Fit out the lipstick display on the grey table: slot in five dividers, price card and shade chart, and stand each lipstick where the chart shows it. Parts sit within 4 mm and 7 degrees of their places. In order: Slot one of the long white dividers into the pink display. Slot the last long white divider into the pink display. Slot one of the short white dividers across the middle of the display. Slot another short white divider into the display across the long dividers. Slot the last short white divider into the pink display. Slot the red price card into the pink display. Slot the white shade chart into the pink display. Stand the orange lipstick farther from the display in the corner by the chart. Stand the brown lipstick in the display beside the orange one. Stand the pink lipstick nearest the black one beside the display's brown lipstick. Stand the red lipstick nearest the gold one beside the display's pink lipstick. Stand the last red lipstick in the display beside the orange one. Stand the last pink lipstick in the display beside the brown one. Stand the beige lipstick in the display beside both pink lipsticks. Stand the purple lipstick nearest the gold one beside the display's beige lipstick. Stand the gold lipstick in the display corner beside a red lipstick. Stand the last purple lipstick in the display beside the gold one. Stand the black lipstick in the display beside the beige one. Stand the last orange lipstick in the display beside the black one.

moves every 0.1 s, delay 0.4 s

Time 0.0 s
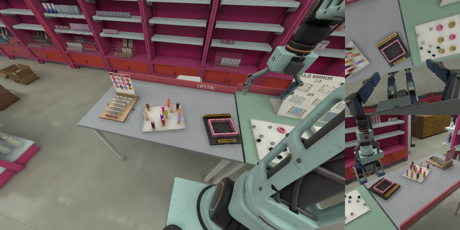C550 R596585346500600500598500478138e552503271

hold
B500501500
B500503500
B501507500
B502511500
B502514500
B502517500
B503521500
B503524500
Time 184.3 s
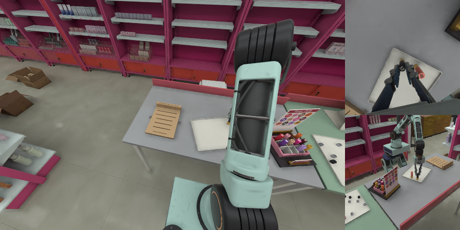C550 R596650367500600500574500433020e547528316

R516456482
R525464473
R532477467
R536488463
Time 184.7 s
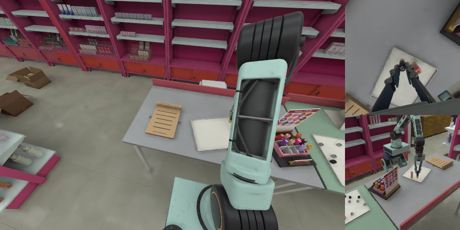C550 R597638366500600500574500433020e546521309

R537495461
R538498460e515498492
R539499460e516500494
R539500463e518501495
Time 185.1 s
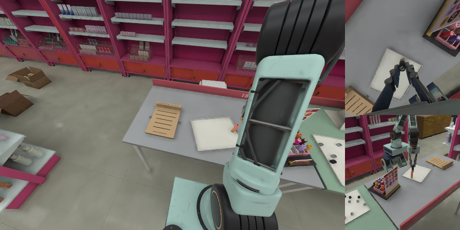C550 R607624356500600500574500433020e549516302

R542499465
R544499467
R547499472
R550499475
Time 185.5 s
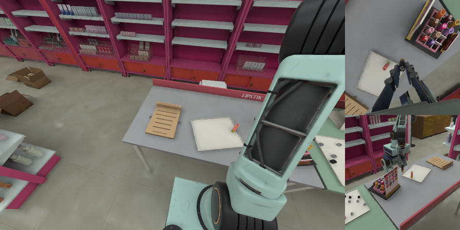C550 R623623339500600500574500433020e556514298

R550501478
R547505482
R534515488
R519523493
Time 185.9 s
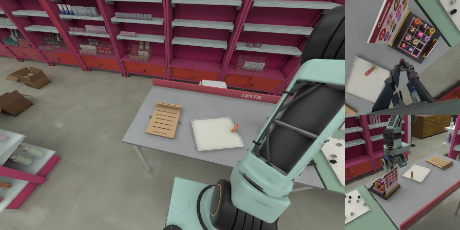C550 R643623324500600500574501433020e568517297

R507520498
R501513500
R500506500
hold
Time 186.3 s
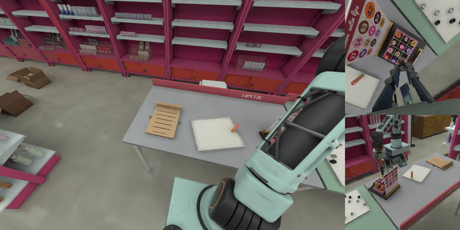C550 R663627316499600500574501433020e583527298

hold
hold
R500506500
R500514500e502507507
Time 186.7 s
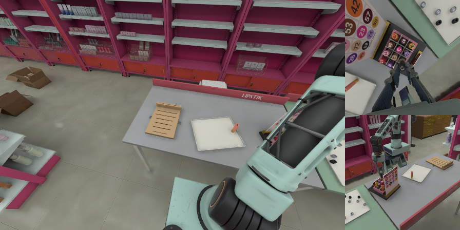C550 R664632316500600500574500433020e584528299

R500523500e504510509
R500527500e506510507
R500524500e506509504
R499519500e505507503
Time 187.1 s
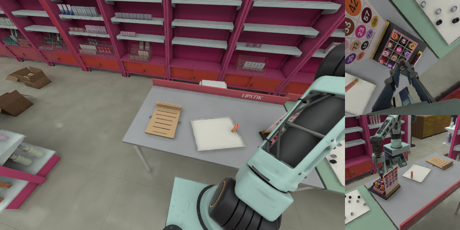C550 R664634316500600500574500433020e585528299

R499512500e504505502
R500508500500500500511
hold
hold
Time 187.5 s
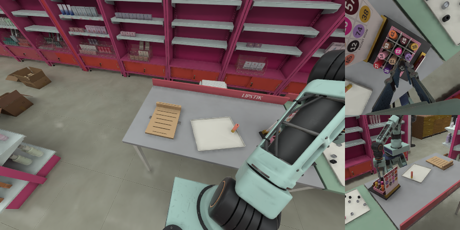C550 R664645316500600500574500433020e588533302

hold
hold
hold
R500491500
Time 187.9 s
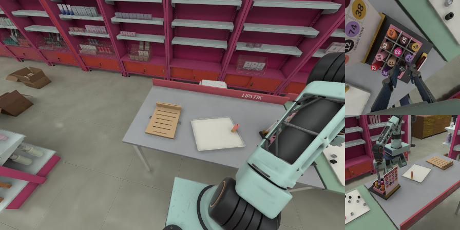C550 R664647315500600500574500433031e588534303

R498481501
R492471503
R484468505
R471479510
R458493516
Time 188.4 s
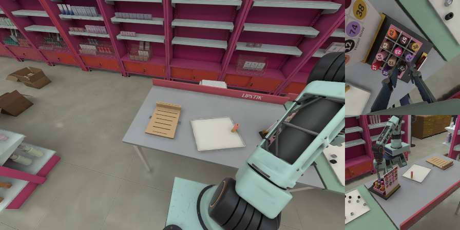C550 R664646315500600500574500433031e588533302

R453501519
R454502520
R455502521
R457502523e472491503
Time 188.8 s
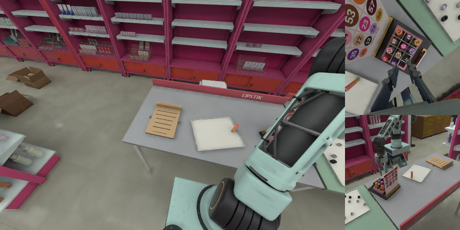C550 R656634318500600500574500433031e579526300

R457502525
R457502527
R458502528
R459502529
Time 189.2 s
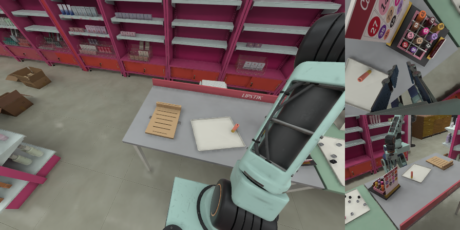C550 R636635327501600500574500433031e566519300

R460502529
R462504528
R471508522
R480512515
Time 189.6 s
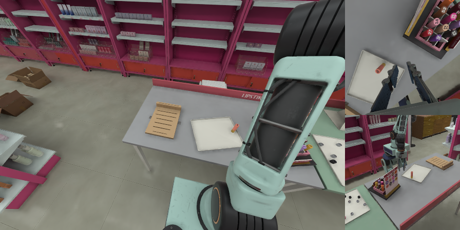C550 R615636340501600500574499433031e553516302

R489512508
R496509502
R500505500
hold
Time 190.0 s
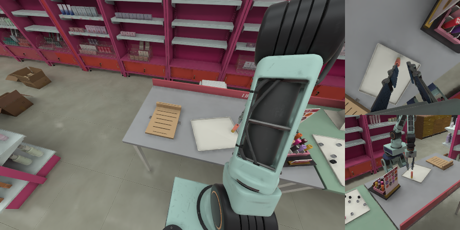C550 R602638350500600499574499433031e547517304

hold
hold
R500507500
R500515500
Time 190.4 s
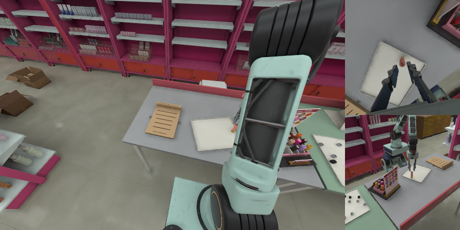C550 R599642352500600499574500433031e547518306

R500519500e501508510
R500516500e501508509
R500509500e501504505
R500503499e500501501
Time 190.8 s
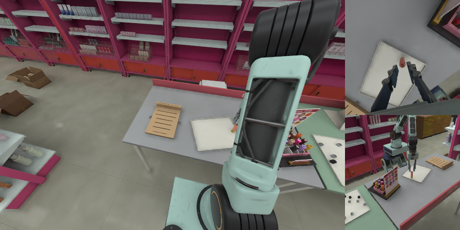C550 R599644352500600500574500433031e547519307

hold
R500500500500500500469
hold
hold
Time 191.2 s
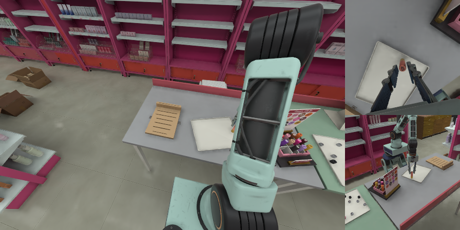C550 R599650352500600500574500433031e548522310

hold
hold
hold
hold
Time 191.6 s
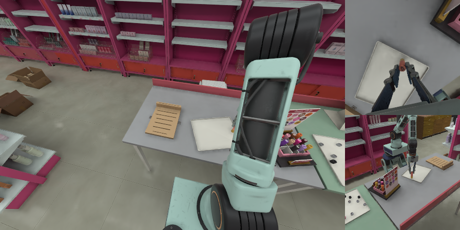C550 R599650352500600500574500433020e548522310

hold
R500490500
R500479499
R503466497
R507458495
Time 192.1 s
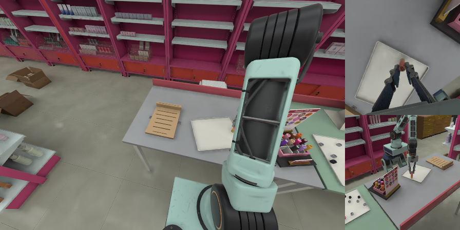C550 R599650352500600500574500433019e548522310

R516456489
R525463482
R534474476
R539485473
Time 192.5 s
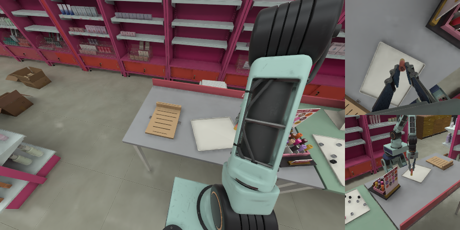C550 R600638351500600500574500433019e546518305

R542493471
R542498470
R543499470e520505503
R543499472e521507504
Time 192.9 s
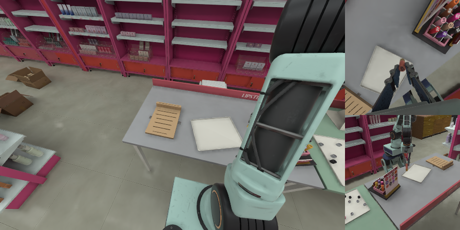C550 R614624341500600500574500433019e551512296

R544499473e524509503
R545500473
R545502473
R541506477
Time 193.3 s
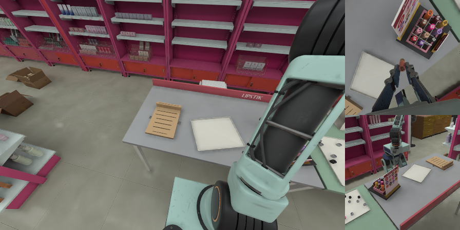C550 R633623328499600500574500433019e561515296

R527515485
R512522493
R503519499
R500512500
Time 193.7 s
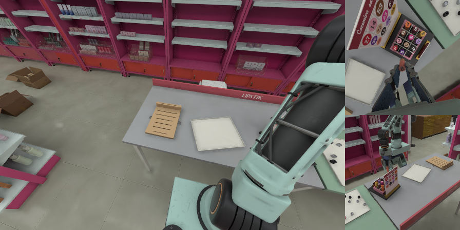C550 R652624317499600500574501433019e574520297

hold
hold
R500500500
R500500500
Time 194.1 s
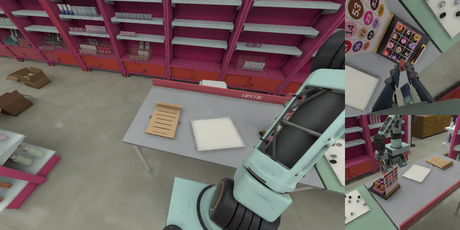C550 R655631315500600500574500433019e578523298

R500501500
R500506500
R500514500
R500522500
R500527500
R500525500
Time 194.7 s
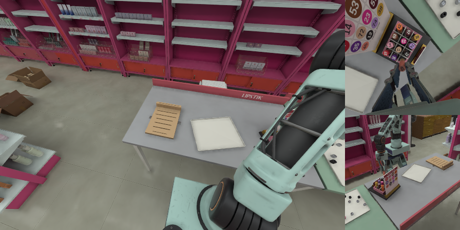C550 R655632315500600500574500433019e578524299

R500519500
R500512500
R500508500500500500512
R500504500
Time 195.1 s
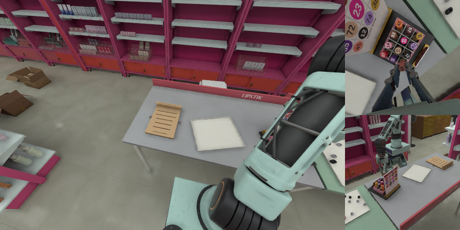C550 R655642315500600500574500433019e581528301

hold
hold
hold
hold
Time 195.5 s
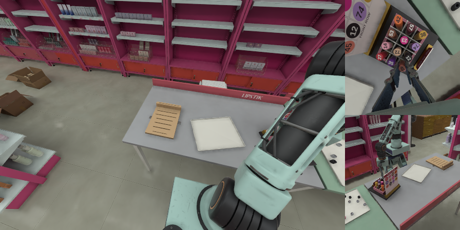C550 R655647315500600500574500432021e583529302

R500490500e495497501
R500479500
R501467498
R503458495500500500540
R507452493500500500540
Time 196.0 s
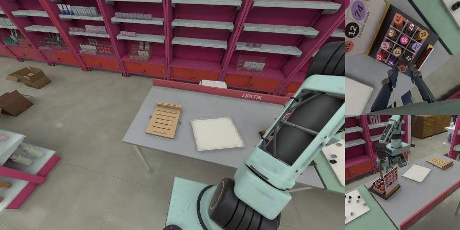C550 R655647315500600500574500433032e582529302

R508453491500500500540
R507461492499500500540
R505470494499500501540
R503482496500500501540
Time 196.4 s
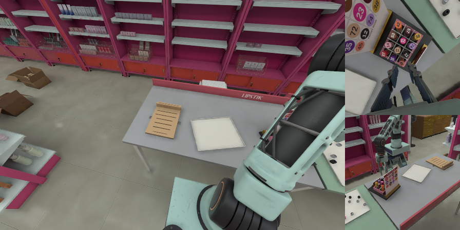C550 R656634314500600500574500433032e578524299

R503490497500500500540
R501496499500500500540
R501499501500500500532
hold
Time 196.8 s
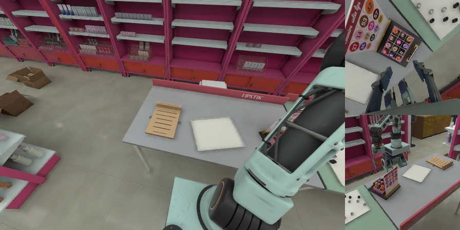C550 R659615311500600500574500433085e577520293

R500500500
hold
hold
hold
